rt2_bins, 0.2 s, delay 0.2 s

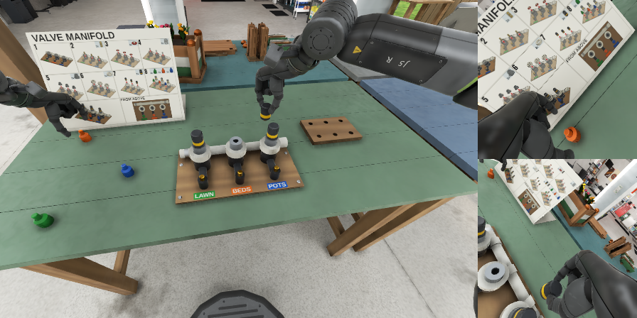R 572 -129 160, 0 -1 -100, 87 49 0, 13, tips 15 27 124, 15 65 125, 7 45 63, -10 43 56, -22 42 51. L 664 457 63, 0 0 -100, -98 20 0, 45, tips 16 -6 125, 15 -88 125, 7 -43 74, -10 -40 66, -21 -40 59. Base. Head -6 41. Camera 140 -7 443, 66 -8 -75, -10 -100 1

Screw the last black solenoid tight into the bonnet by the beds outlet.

0 109 152 127 127 128 146 255 128 128 128 128 128 128 128 128 128 128 128 128 128 128 128 128 128 128 128 128 128 137 128 128 128 128 128 128 128 128 128 128 128 128 128 128 128 128 128 128 128 128
